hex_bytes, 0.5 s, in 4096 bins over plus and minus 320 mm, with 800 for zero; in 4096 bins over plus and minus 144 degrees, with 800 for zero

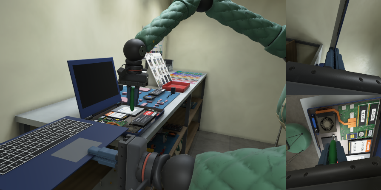R -29 236 847, 0 100 0, -96 0 28, 17. L -98 254 455, -93 0 37, 0 -100 0, 3. Base. Camera 343, 1 23 97, 100 -6 0

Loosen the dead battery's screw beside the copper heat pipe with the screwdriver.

7FE80080D7FB7FE509FFD7FD800802800800800FFF800800800
